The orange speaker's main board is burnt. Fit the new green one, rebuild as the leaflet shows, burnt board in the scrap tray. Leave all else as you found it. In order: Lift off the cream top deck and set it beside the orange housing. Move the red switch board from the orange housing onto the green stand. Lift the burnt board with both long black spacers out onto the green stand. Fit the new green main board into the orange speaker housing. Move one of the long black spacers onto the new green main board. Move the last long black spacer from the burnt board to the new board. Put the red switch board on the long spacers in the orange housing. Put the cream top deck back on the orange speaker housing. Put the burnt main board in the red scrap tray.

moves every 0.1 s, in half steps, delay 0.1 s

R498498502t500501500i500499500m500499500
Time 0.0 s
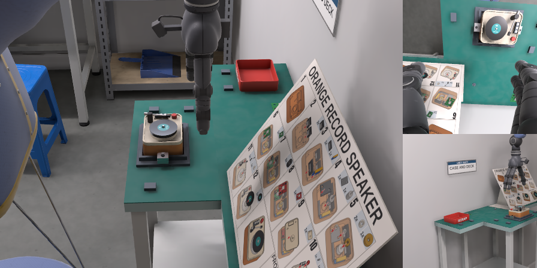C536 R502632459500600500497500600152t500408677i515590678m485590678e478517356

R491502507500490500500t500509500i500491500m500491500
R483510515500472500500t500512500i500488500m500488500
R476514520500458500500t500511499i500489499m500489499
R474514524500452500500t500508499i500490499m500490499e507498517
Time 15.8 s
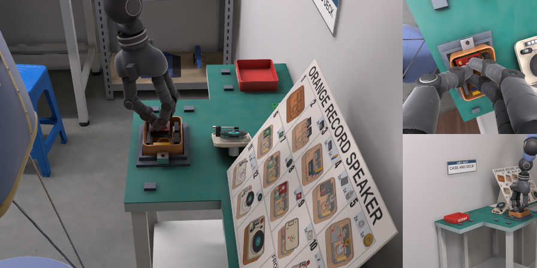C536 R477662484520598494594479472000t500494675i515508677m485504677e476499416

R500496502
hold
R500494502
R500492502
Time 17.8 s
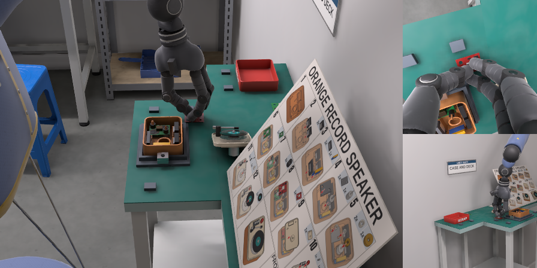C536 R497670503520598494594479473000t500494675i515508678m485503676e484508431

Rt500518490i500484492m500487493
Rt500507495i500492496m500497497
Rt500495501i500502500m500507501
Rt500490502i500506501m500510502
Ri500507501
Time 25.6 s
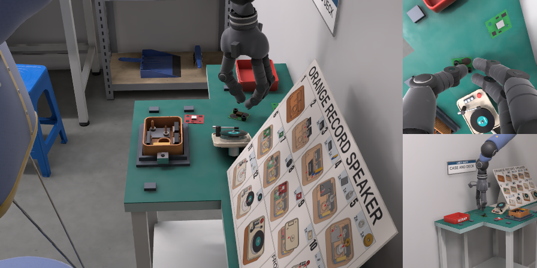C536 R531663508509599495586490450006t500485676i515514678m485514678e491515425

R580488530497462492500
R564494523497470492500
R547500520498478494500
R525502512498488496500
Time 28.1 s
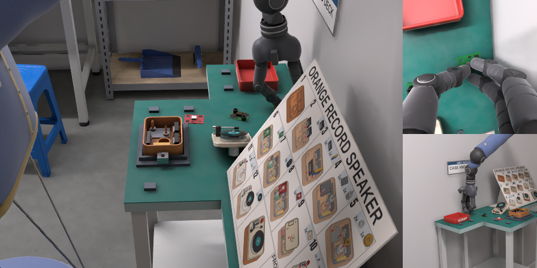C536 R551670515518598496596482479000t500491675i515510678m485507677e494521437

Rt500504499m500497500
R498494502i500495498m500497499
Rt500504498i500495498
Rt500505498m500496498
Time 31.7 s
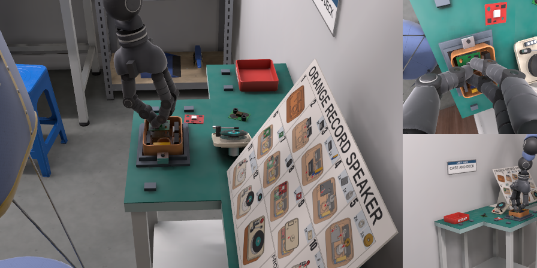C536 R477662484520598492595479475000t500494675i515509678m485504676e472495420

Re502504506
R498498502500502498500
hold
R498498502
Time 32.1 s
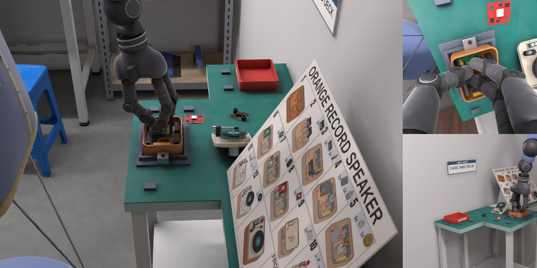C536 R477664484520598492594478475000t500494675i515509678m485504676e472496422

hold
Rt500513493i500486494m500491496
Rt500504498i500494497m500500499
Rt500493501i500502499m500508501
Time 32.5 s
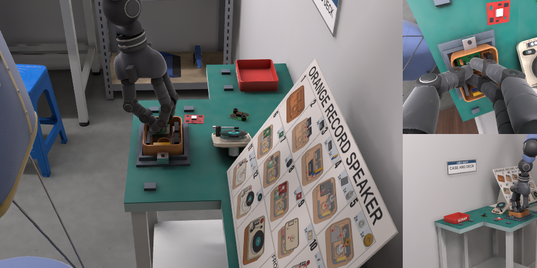C536 R477664484521598492594478475000t500494675i515509678m485504676e472496422

Rt500490502i500505500m500510502
Rm500508502
Rt500492502
Rt500493502
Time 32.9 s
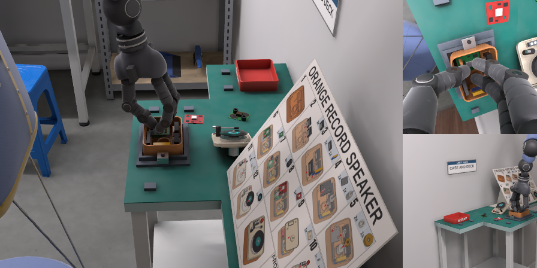C536 R477664484521598492594478475001t500489675i515513678m485513678e472496422

Rt500492502
R496488504t500491503
R496474504t500491503
R496464502502500504500t500492503
R500464500505500512500
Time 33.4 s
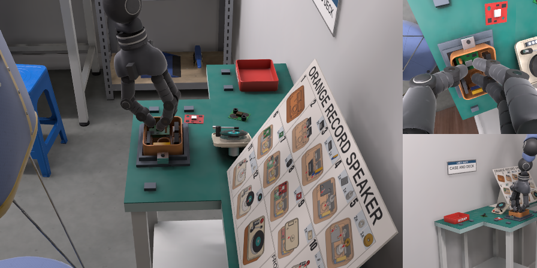C536 R477661484520598492594478475008t500483677i515514678m485514678e471494420

R502470500509500519500t500502500
R504478500508500523500t500505499
R502482502508498521500e519518431
R500486502507498519500e514516445
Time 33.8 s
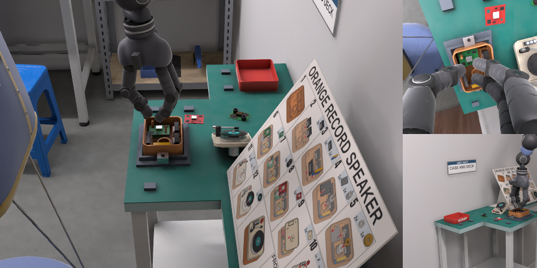C536 R477656484509600497596490474010t500482678i515514678m485514678e472495405

R498490502503500512500t500501499e511514463
Re508510481
hold
hold
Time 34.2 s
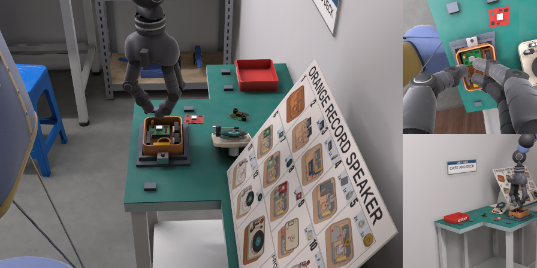C536 R477654484500600500597500474007t500485677i515514678m485514678e474498398

Rt500499500i500501500m500501500
Rt500487505i500513504m500513504
Rt500462508i500537507m500538507
Rt500440503i500559503m500559503
Rt500443496i500557496m500557496
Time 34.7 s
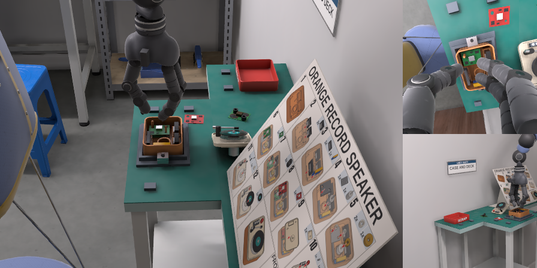C536 R477654484500600500597500474037t500469682i515529683m485529683e474498398

Ri500541493m500541493
Rt500479494
hold
hold
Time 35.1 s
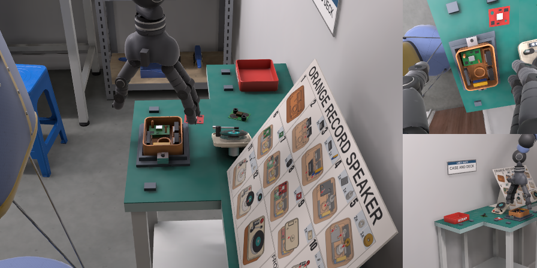C536 R477654484500600500597500474152t500412678i515588679m485588679e474498398

R507502509500520500500t500505499i500496499m500496499
R519508516500540500500t500513500i500489499m500489499
R526510520500554500500t500512500i500489500m500490500e523518512
R530506522500560500500t500510500i500489500m500489500e521516512
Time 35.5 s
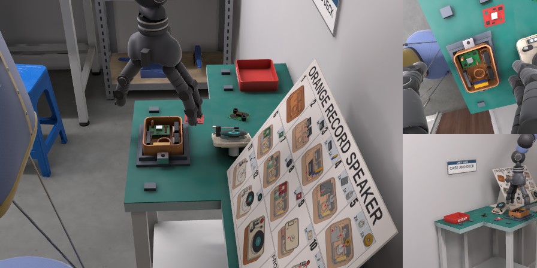C536 R479655485500600500592500461147t500414677i515584678m485584679e476499399

R530504522500564500500t500508500i500489500m500489500e521516510
R530502522500564498500t500506500i500489500m500489500
R530504522500564498500t500506500i500489500m500489500
R530504522500564498500t500506500i500489500m500489500
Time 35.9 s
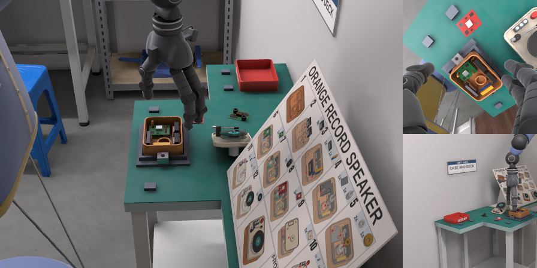C536 R486656489500600500566500425121t500426677i515569678m485570678e480502401

R530504522500564500500t500507500i500489500m500489500e521520510
R530502522500564500500t500508500i500489500m500489500e519520512
R530502522500564500500t500509500i500488500m500489500e521522510
R530502522500564498500t500509500i500488497m500489498e523524508
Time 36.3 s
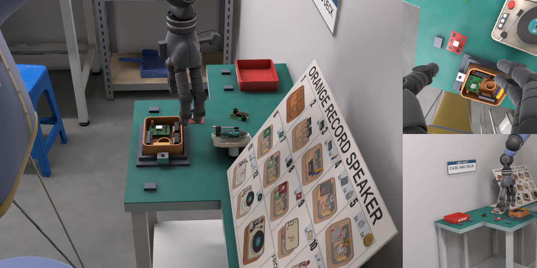C536 R493657494500600500525500403100t500434677i515556678m485557678e485507404

R532504523500564498500t500509499i500488491m500488492e523524510
R530504522500564500500t500509499i500487484m500488486e523526510
R530502524500564500500t500509500i500489486m500488485e523526510
R530504522500564500500t500512493i500490491m500489490e523526510
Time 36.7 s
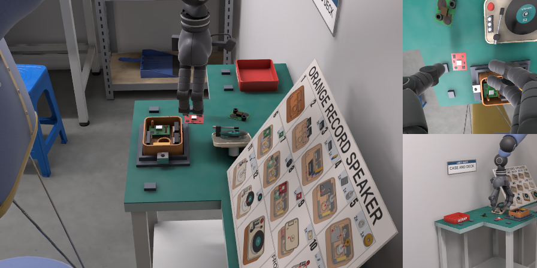C536 R500659498500600500479500402071t500445676i515539669m485540670e489511406

R532504523500564498500t500512488i500490497m500490495
R530504522500564498500t500512484i500490499m500491498
R530504522500564500500t500511488i500494499
R532504523500564500500t500509494i500495500m500495500
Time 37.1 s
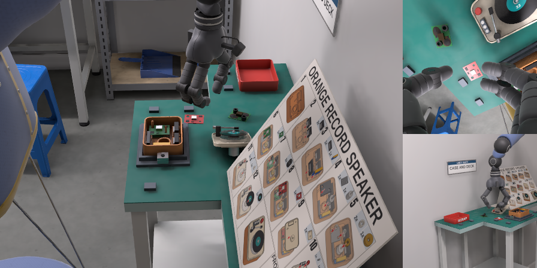C536 R506660502500600500437500422043t500461665i515526660m485527660e494517408

R530506522500564500500t500507498m500496500e521528514
R530504524500564498500t500505500m500497500
R530504522500564498500t500504500m500498500
R530506522500564500500t500503500
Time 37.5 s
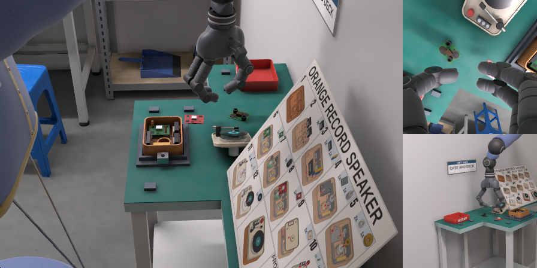C536 R513661507500600500409500459028t500471658i515521660m485522660e498522410

R530510522500564500500t500506498i500496498m500497498
R530512522498562500500t500501500i500499500m500499500e521532518
R525514520498552500500t500505498i500496498m500496498e517528517
R519514516500542498500t500502501i500502501m500501501e515526513
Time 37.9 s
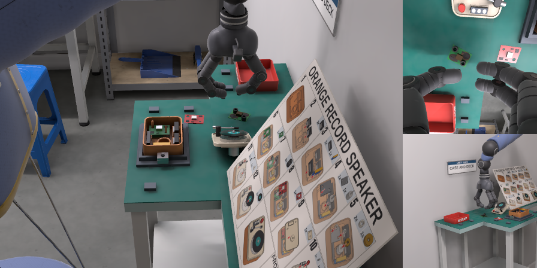C536 R520663511499600500400499504021t500476657i515519659m485520659e503529413

R511510509500524498500
hold
hold
hold
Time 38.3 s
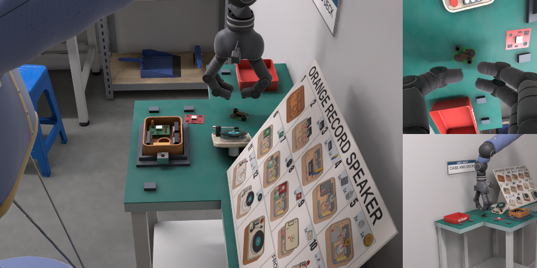C536 R523666513500600500403500523020t500478658i515521660m485520660e504533415

hold
R498516500500502500500
R500536500
R500544500
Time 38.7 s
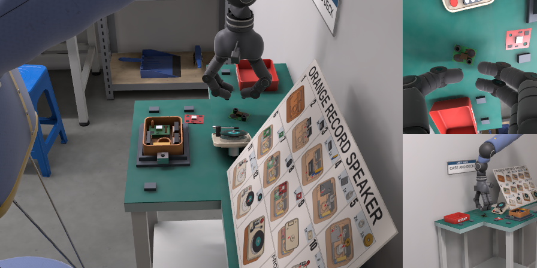C536 R523667513500600500403500523020t500478658i515521660m485520660e505533415

R500536500
R498522500
R498506502
hold
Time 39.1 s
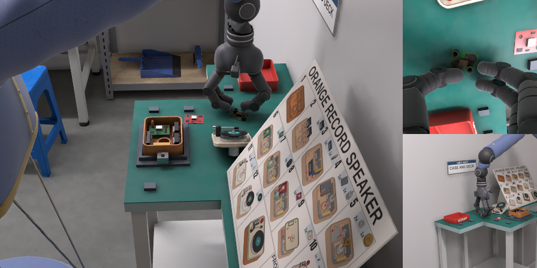C536 R523675513500600500403500524020t500478658i515521660m485520660e508538416

hold
Rt500504500i500496500m500496500
Rt500505500i500495500m500495500
Ri500495500m500495500
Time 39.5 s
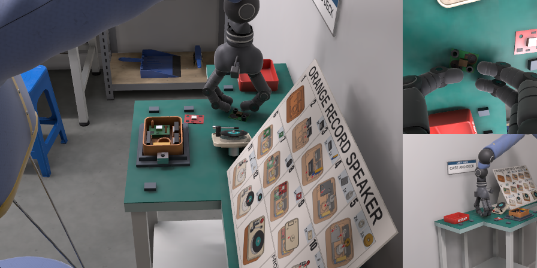C536 R523675513500600500403500524019t500479658i515520660m485520660e508538416

Rt500503500i500495500m500495500
Rt500503500i500495500m500495500
Rt500503500i500495500m500495500
Rt500504500i500495500m500495500
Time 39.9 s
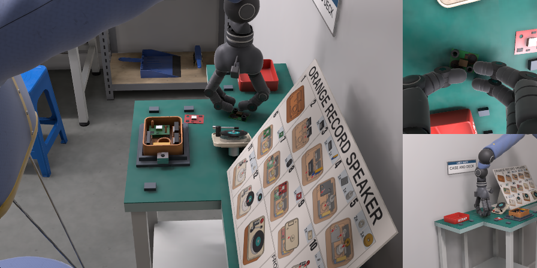C536 R523675513500600500403500524007t500484658i515514660m485513660e508538416

Rt500504500i500495500m500495500
Rt500500499i500498498m500500499
Rt500503497i500496496m500499498
Rt500505496i500494496m500498498
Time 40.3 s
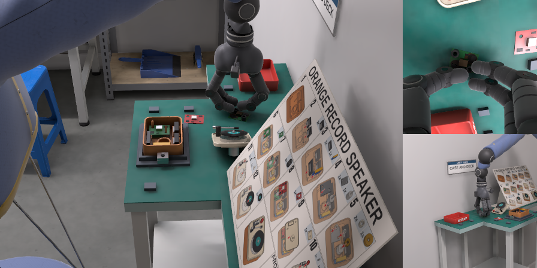C536 R523675513500600500403500524002t500486659i515512662m485508660e508538416

Rt500506496m500497498
R498496502t500507497i500492497m500496499
R498484502i500492496
R496472500500498500500i500490495
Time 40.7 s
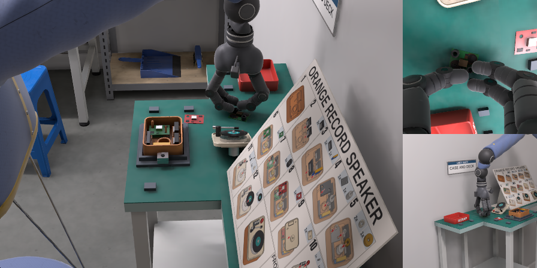C536 R523675513500600500403500524000t500487658i515513661m485506657e508538416

R488462495500484500500t500506497i500489494m500498500
R479460490500464500500e479460490
R465462483500436500500e471450488
R454468478500416498500e467450485
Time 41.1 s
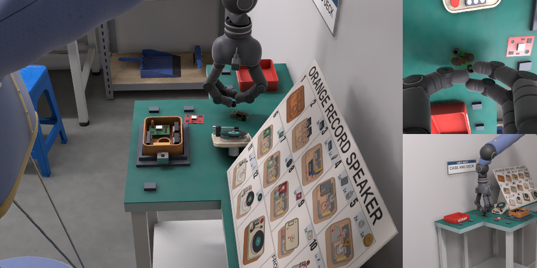C536 R521668511500600500401500512000t500487658i515513662m485504657e505533414

R446476474500404500500e469454482
R444480472500400500500e469454484
R444484472500398500500e469456486
R444486472498398500500e469460486
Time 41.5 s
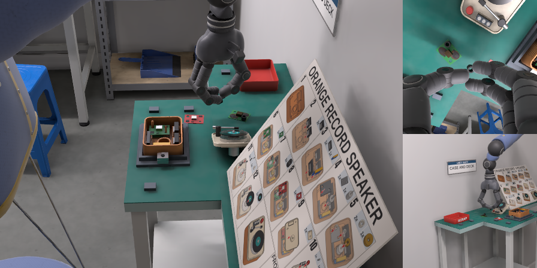C536 R511663506500600500414500449000t500487658i515513662m485503657e497522410

R444488472498398500500e469464486
R444488472500398500500e469464486
R444490472500398502500e471466486
R444492472498398500500i500488493e473468488
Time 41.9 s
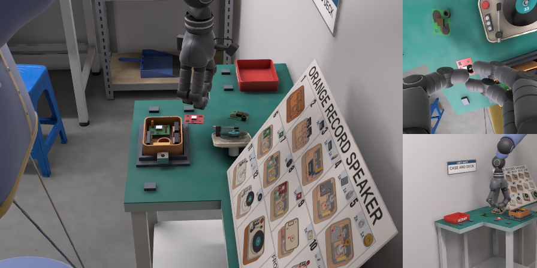C536 R500661500501600500471500404000t500487658i515513662m485503657e490513408

R444494474498398500500e473472488
R444494474500398500500e473472488
R444496472500398502500e475476486
R444498472498398502500e477478488
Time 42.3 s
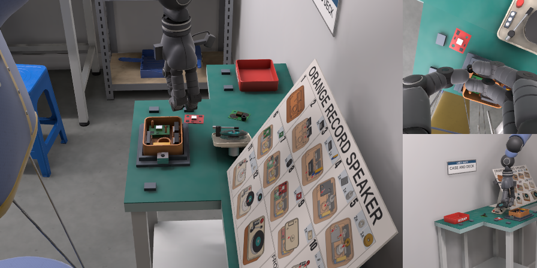C536 R489659494501600500543500410000t500487658i515513662m485503657e484506406

R448502472498404502500e481484490
R452504476500412500500e485486491
R463506483500432500500
R473508488500452500500
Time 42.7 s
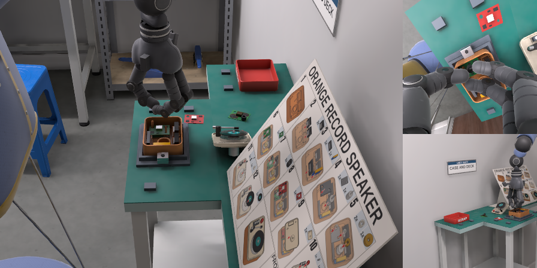C536 R478660488501600500591500458000t500487658i515513662m485503657e479501404

R486506495500476502500
Rt500505498i500487492
hold
hold
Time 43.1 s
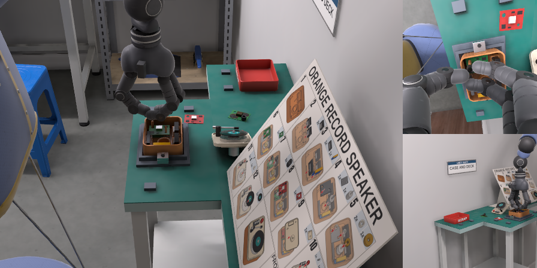C536 R475661486500600500598500479000t500487658i515513662m485503657e479501403

R498508504
R496518504
R498520504
R498516502
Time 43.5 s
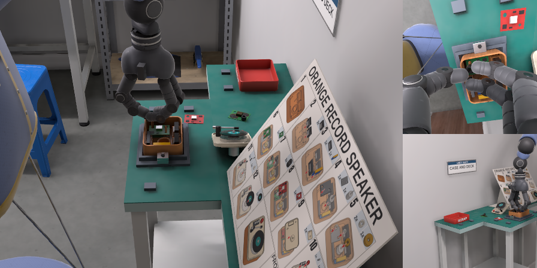C536 R474663486500600500598500478000t500486660i515512661m485503657e480502405

Rt500508495i500490494
hold
hold
R498500502
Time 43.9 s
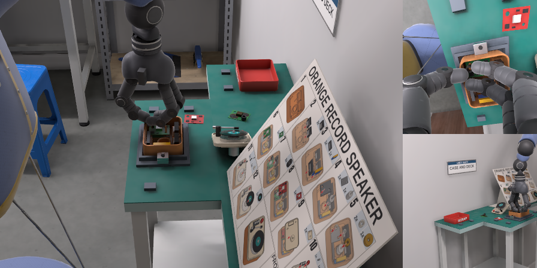C536 R474665486500600500598500478000t500486660i515511661m485503657e482504406

Rt500506497i500492496
Rt500502499i500497499
Rt500499500i500501500m500501500
Rt500497500i500502500m500502500
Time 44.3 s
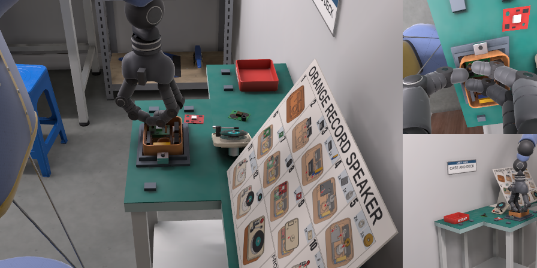C536 R474666486500600500598500478000t500486660i515512661m485503657e482504406

Rt500496500i500504500m500504500
Rt500495500i500505500m500505500
Rt500490501i500508500m500514502
Rt500490500m500513502
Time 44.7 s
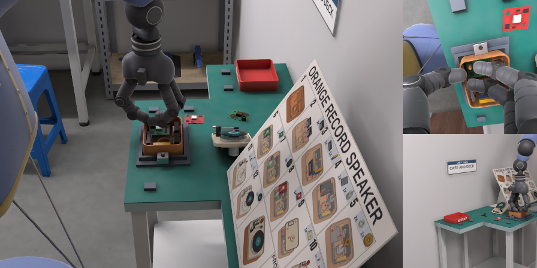C536 R474666486500600500598500478006t500483660i515515661m485507657e482504406

Rm500510502
Rt500495499i500501499m500505501
Rt500501499
Rt500504499
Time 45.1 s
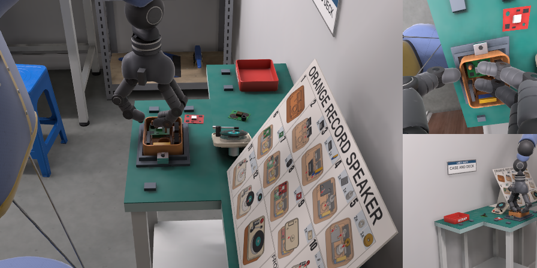C536 R474666486500600500598500478025t500473659i515521660m485520660e482504406

R498496502
R500482502t500503500e486488495
R506470504e481482490
R529468510
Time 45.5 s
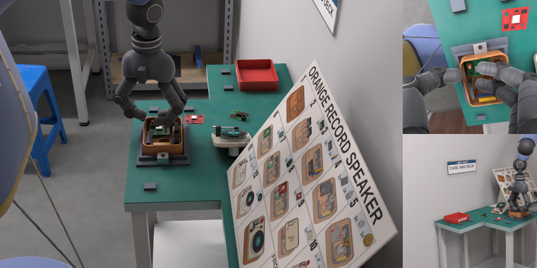C536 R475664486500600500598500478021t500477658i515521660m485520660e481503405

R555478518
R582490527
R596498530e519518516
R602502532500502498500e520520524
